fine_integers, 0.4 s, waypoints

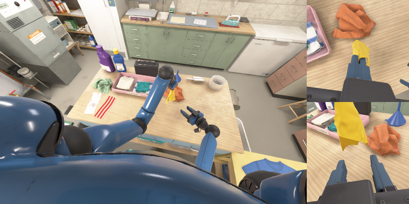R 482 -139 189, 69 61 -39, 66 -75 0, 47. L 584 -8 294, 40 -20 -89, -53 -85 -5, 2. Base. Camera 97 15 850, 52 11 -85, 21 -98 0
48191,-13878,18873,-21873,-8224,-14536,4707,58400,-810,29395,28627,-8406,6989,190,0,0,0

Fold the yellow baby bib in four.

48148,-12450,18690,-22378,-7353,-15000,4707,58974,-1241,29315,28770,-4166,6358,29,0,9,3
